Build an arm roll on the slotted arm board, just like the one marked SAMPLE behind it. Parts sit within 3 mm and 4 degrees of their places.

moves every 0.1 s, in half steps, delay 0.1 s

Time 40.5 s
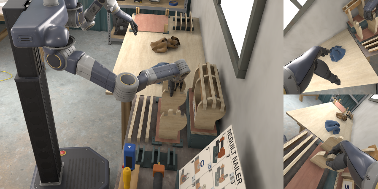C535 R545717563498600499503501600010t515531625i522555626m505555625r488553622l472553609e488661490 L481675649500600500400500491096t515512623i521394624m504394625r487393622l472396602e417676690

Rt498518494i499489496m500499500r500496498
R498500498t499506499i500496499r500499499
Rt500499500i500501500m500501500r500501500l500501500
R498498498t500498500i500502500m500502500r500502500l500502500
R498496498t500497500i500503500m500504500r500503500l500504500
R498490498t500496500i500504500m500505500r501504500l500505500
R498474498t500495499i500510499m500509500r501508499l500514500e504480498
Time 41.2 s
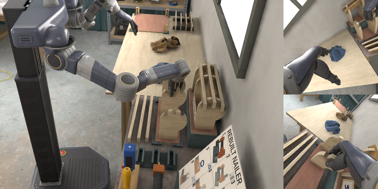C535 R545717563498600498503502600015t515528625i522558626m505558625r487555622l473555609e488661490 L482675649500600500400500491096t515512623i521394624m504394625r487393622l472396602e417676690

R498458498t500499499i499508499r500509499
R498440498t500501499r499509500
R498432498t500502500l500503500
R498444498r500502500
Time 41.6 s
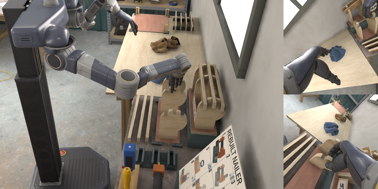C535 R545708563498600498503502600027t515525625i521567625m505566625r488565621l473568609e488656489 L482675649500600500400500491096t515512623i521394624m504394625r487393622l472396602e417676690

R496464498t500501500
R498482500
R498494498
R498498498
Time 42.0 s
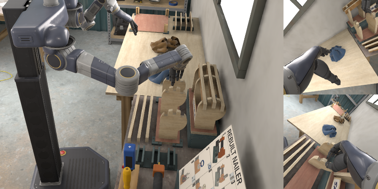C535 R545699563498600498503502600026t515526625i521567625m505567625r488567621l473569609e489652489 L482675649500600500400500491096t515512623i521394624m504394625r487393622l472396602e417676690

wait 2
Rt499496501i500506502m499503501r500499500
Rt499485502i501518503m500512502r501488493l501495499
Rt500471501i502527501m501526502r501477477l505478488
Rt500468498i503531497m502531500r502475457l507470469
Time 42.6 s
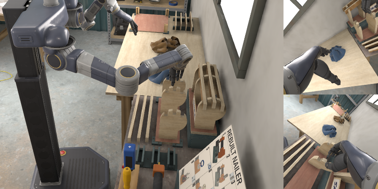C535 R545699563498600498503502600037t515521626i521575627m504571626r488564620l473568609e489652489 L482675649500600500400500491096t515512623i521394624m504394625r487393622l472396602e417676690

Rt501476496m502527498r499488458l505477459
Rr501497472l501493468
Rr501500491l500501482
Rr501500498l501501495
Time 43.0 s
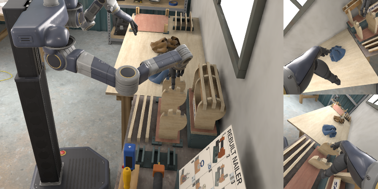C535 R545699563498600498503502600096t515489623i524605625m506605626r489541571l479537568e489652489 L482675649500600500400500491096t515512623i521394624m504394625r487393622l472396602e417676690

R494500499t500509502i500497501m500496500r501500497l500500496
R478506498500490500500t500517502i500489501m500488500e495500492
R457514496500480500500i500488501m500488500
R439522494500466498500t500511500i500489500m500488500
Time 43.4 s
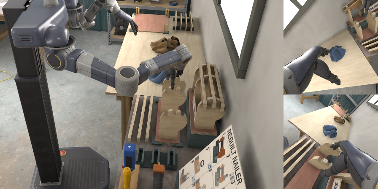C535 R543700563498600498500502600090t515496625i524601626m506601625r490540567l478539560e489652488 L482675649500600500400500491096t515512623i521394624m504394625r487393622l472396602e417676690

R425530491502454498500t499509500i500490500m500488500
R425532491502450500500t499510500i500489500m500488500e493520493
R431532490500448502500t500511500i500490500m500488500
R437532490500448502500t500509500i500490500m500488500
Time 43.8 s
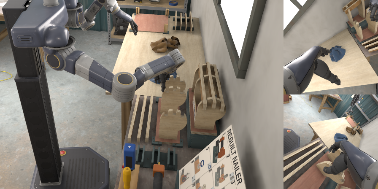C535 R528706562500600499469501595060t515510625i524585626m506585625r490540566l478539560e486657484 L482675649500600500400500491096t515512623i521394624m504394625r487393622l472396602e417676690

R439534492500448500500t500508500i500489500m500488500
R443536489500448500500t500509500i500487500m500489500
R443538489500448500500t500504500i500493500m500494500e503512514
R445540487500448500500t500505500i500495500m500497500e503510514
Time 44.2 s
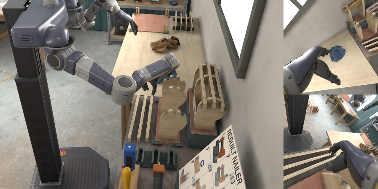C535 R515714560500600499434501575035t515521625i524571626m506570626r490540566l478539560e485662486 L482675649500600500400500491096t515512623i521394624m504394625r487393622l472396602e418676690

R447544487502448502500t500506499i499496499m500497499r500500499e501516514
R450552485502450502500t500503500i500499500m500499500r499500500e501520516
R454560482500450500500t500501500
R464570481500450500500t500499500i500501500
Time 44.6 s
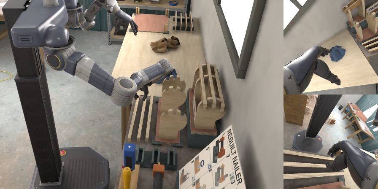C535 R503725557500600500410500543023t515528625i523566625m506566625r490540566l478539559e485665488 L482675649500600500400500491096t515512623i521394624m504394625r487393622l472396602e417676690

R474578482500454500500
R485562485500472500500e500518520
R493540493
R500518496
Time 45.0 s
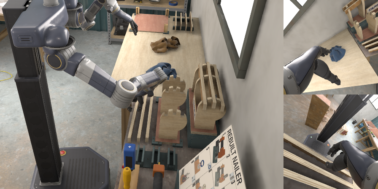C535 R497740554500600500401500512025t515527625i523567625m506566625r490540566l478539559e485671493 L482675649500600500400500491096t515512623i521394624m504394625r487393622l472396602e418676690

hold
hold
hold
R496524500t500506500i500495500m500495500
R496544498
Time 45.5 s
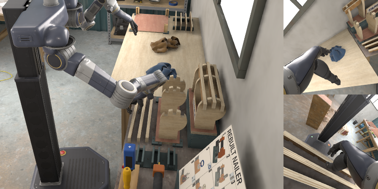C535 R497742554500600500401500512025t515527625i523567625m506566625r490540566l478539559e485672493 L482675649500600500400500491096t515512623i521394624m504394625r487393622l472396602e417676690

R496536498t500506500i500495500m500494500
R498516498t500505500i500495500m500494500
R498504498500500500500t500500499i500495500m500494500
R498500498i500494500m500499500
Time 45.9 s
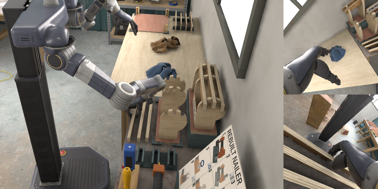C535 R497750554500600500401500512013t515532625i523561626m506560626r490540566l478539559e484675495 L482675649500600500400500491096t515512623i521394624m504394625r487393622l472396602e417676690

Rt501508498i500498499m500497498r500500499
Rt502516496i499497498m500496497r501500497l501501498
Rt502520494i499495497m499493496l501501497
R500498498i499493497r500500497
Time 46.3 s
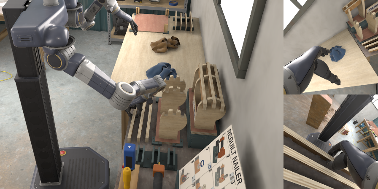C535 R497750554500600500401500512011t515533624i524559626m507559625r490540565l478539559e484675495 L482675649500600500400500491096t515512623i521394624m504394625r487393622l472396602e417676690

R498486498t501516495r500500497l501500498
R498472500r500500497l501500498e508484495
R498460498r500500497l500500498e509478493
R498454498
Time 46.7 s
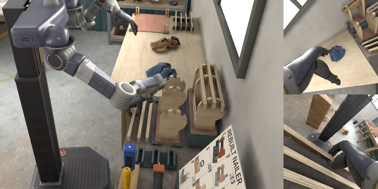C535 R497747554500600500401500512010t515534624i524559625m506559625r490540561l479539556e485674494 L482675649500600500400500491096t515512623i521394624m504394625r487393622l472396602e417676690

R498460498r500501497l500500498
R498474498
R498486498l500501498
Rr499501498
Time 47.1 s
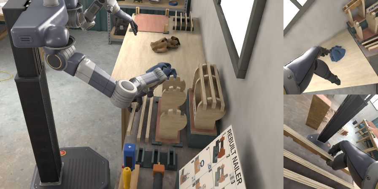C535 R497739553500600500401500512010t515534624i524559625m506559625r491540558l479540553e485670492 L482675649500600500400500491096t515512623i521394624m504394625r487393622l472396602e418676690

hold
Rr500501499l500501499
hold
Rr500502499l500501499
R500500500
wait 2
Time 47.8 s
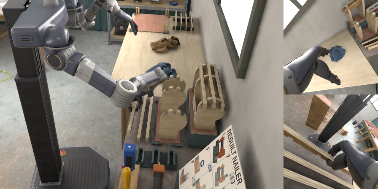C535 R497739554500600500401500512010t515534624i524559625m506559625r490543556l478542551e485670492 L482675649500600500400500491096t515512623i521394624m504394625r487393622l472396602e418676690

hold
R498478498500512500500
R496456498500526500500
R494438499500540500500e490478459
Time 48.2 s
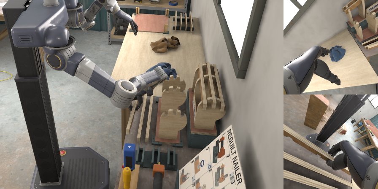C535 R497735554500600500402500519010t515534624i524559625m506559625r490543556l478542551e485670491 L482675649500600500400500491096t515512623i521394624m504394625r487393622l472396602e418676690

R494426499500550500500
R494424499500554500500
R492430501502554500500
R492436501500554500500e473484452
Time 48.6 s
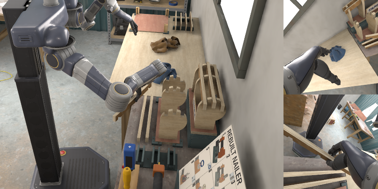C535 R496720554500600500416500554010t515534624i524559625m506559625r490543556l478542551e481666480 L482675649500600500400500491096t515512623i521394624m504394625r487393622l472396602e417676690

R494438501500554500500e474480454
R498438500500554500500e474482458
R500442500500556500500e474480462
R506446499502556500500t502516495i498492497e475474464
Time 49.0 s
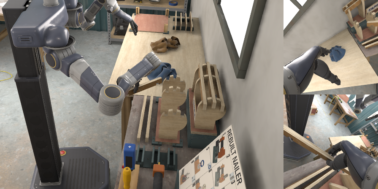C535 R496706554500600500445501584010t515534624i524559625m506559625r490543556l478542551e475662470 L482675649500600500400500491096t515512623i521394624m504394625r487393622l472396602e417676690

R514448501502554500500
R522452500500554500500
R532460499500554500500
R538468498500554500500
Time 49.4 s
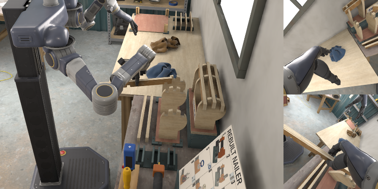C535 R500695554500600500485500599010t515534624i523559625m506559625r490543556l478542551e470656463 L482675649500600500400500491096t515512623i521394624m504394625r487393622l472396602e417676690

R544474498500556500500e495466488
R548480498500556500500e499464494
R548484498500554500500e502470498
R548488498500554498500e506468503
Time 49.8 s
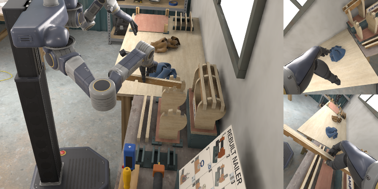C535 R510690554500600499527501596010t515534624i523559625m506559625r490543556l478542551e469649461 L482675649500600500400500491096t515512623i521394624m504394625r487393622l472396602e418676690

R550492497500554498500e509466505
R552494497500554500500e513466511
R552496495500556500500e518470516
R554498495500556498500e522472524
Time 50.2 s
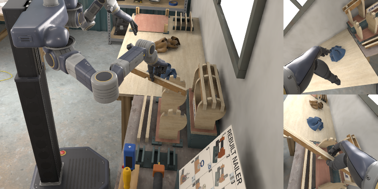C535 R522689553500600499564501577010t515534624i523559625m506559625r490543556l478542551e471642462 L482675649500600500400500491096t515512623i521394624m504394625r487393622l472396602e418676690

R556500497500554498500e527474530
R558502497500554498500e532482537
R560506496500556500500e534488541
R562510494500556500500e534490545
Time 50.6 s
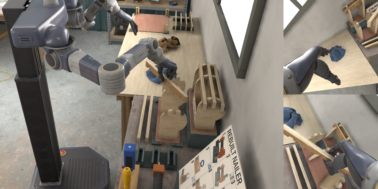C535 R536690552500600499590501544010t515534624i523559625m506559625r490543556l478542551e477637468 L482675649500600500400500491096t515512623i521394624m504394625r487393622l472396602e417676690

R566514494500556498500e537498553
R570522495500556498500e540504563
R568532496500552500500
R552536495500534500500
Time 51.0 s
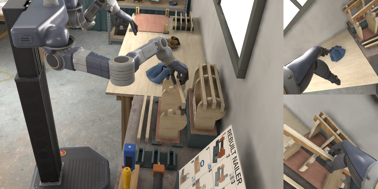C535 R551694551500600500600500502010t515534624i523559625m506559625r490543556l478542551e485636480 L482675649500600500400500491096t515512623i521394624m504394625r487393622l472396602e418676690

R532536495500516498500
R514528495
R504516498
R500506498500500500500
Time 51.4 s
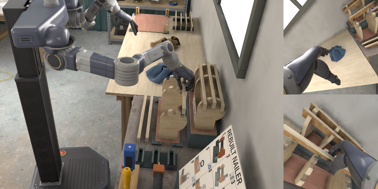C535 R558701550500600500600500490010t515534624i523559625m506559625r490543556l478542551e489640486 L482675649500600500400500491096t515512623i521394624m504394625r487393622l472396602e418676690

hold
hold
hold
R498500498
R498504498500498502500
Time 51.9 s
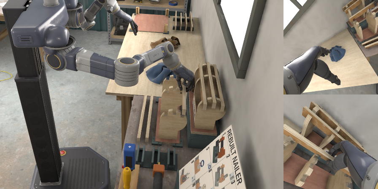C535 R558702550500600499600500490010t515534624i523559625m506559625r490543556l478542551e489641487 L482675649500600500400500491096t515512623i521394624m504394625r487393622l472396602e417676690

R498508498t501516495m500492497
R498508498
R498510498
R498510498
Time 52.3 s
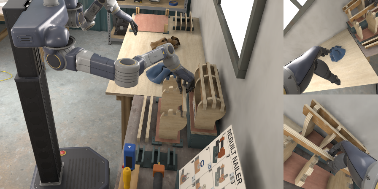C535 R558704550499600499600501491010t515534624i523559625m506559626r490543556l478542551e489642487 L482675649500600500400500491096t515512623i521394624m504394625r487393622l472396602e418676690

R498508498
R496508498e500498500
R496508498
R496508500
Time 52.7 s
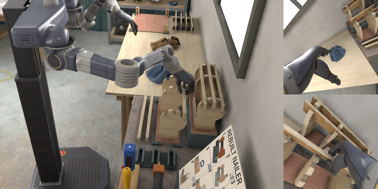C535 R558706550499600499600501491010t515534624i523559625m506559626r490543556l478542551e489643487 L482675649500600500400500491096t515512623i521394624m504394625r487393622l472396602e417676690

R494508501
R492508499
R492508499
R494508499
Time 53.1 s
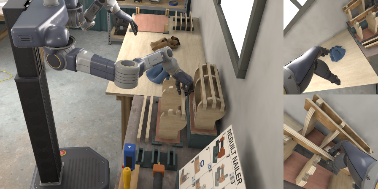C535 R557708550499600499600501491010t515534624i523559625m506559626r490543556l478542551e489644487 L482675649500600500400500491096t515512623i521394624m504394625r487393622l472396602e417676690

R496508498
R498508498
R498508498
R498510498
